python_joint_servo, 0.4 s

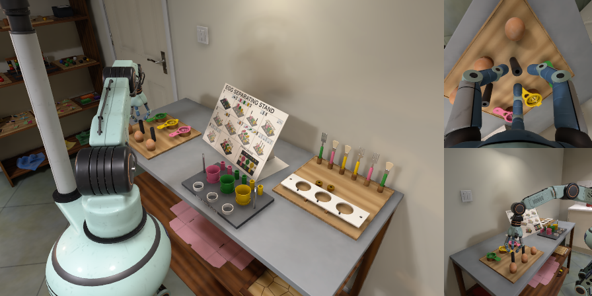R joints -55 67 40 0 60 40, 410 621 926, 5 20 -98, 97 23 10, 38, tips 0 -27 147, 23 14 146, -24 13 147. Torso joints 309. Base. Camera -199 -613 1596, 58 60 -55, 71 -70 -2
arm.servo_j([-0.952, 1.163, 0.695, -0.001, 1.039, 0.698])
arm.gripper.move(0.038)
arm.move_thumb(0.000, -0.027, 0.147)
arm.move_index(0.023, 0.014, 0.146)
arm.move_middle(-0.024, 0.013, 0.147)
torso.move(0.309)
base.move(0.000, 0.000, 0.000)

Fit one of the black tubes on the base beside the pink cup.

arm.servo_j([-0.949, 1.198, 0.699, -0.002, 0.994, 0.695])
arm.gripper.move(0.027)
arm.move_thumb(0.000, -0.021, 0.146)
arm.move_index(0.018, 0.010, 0.145)
arm.move_middle(-0.017, 0.010, 0.146)
